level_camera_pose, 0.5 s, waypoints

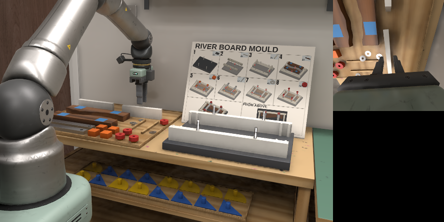R -87 300 1224, 0 100 0, 33 0 94, 27. Base. Camera 375, 0 27 96, 100 -2 0
R478575556500600500533500594027 B500500500

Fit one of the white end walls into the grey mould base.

R478586556500600500533500595027
